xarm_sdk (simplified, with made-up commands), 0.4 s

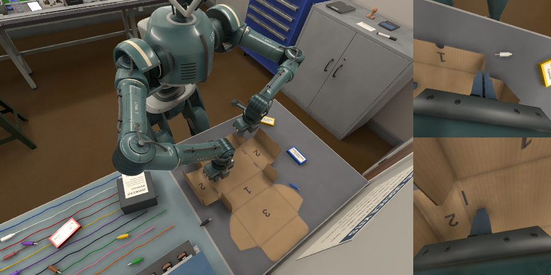R 398 -167 15, 0 -1 -100, 23 97 -1, 0. L 349 45 78, -16 4 -99, 23 97 0, 2. Base. Camera 588 -535 813, -35 49 -79, 74 67 9
right.set_servo_cartesian([397.9, -166.8, 14.8, -179.6, 0.2, 167.0])
right.set_gripper_position(0)
left.set_servo_cartesian([348.7, 45.4, 78.5, 179.7, -9.5, 166.7])
left.set_gripper_position(17)
base.move(0.0, 0.0, 0.0)

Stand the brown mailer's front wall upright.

right.set_servo_cartesian([397.9, -166.8, 3.8, -179.6, -0.1, 167.0])
right.set_gripper_position(3)
left.set_servo_cartesian([387.9, 36.0, 76.2, 180.3, -35.6, 166.4])
left.set_gripper_position(24)
base.move(0.1, 0.0, 0.0)
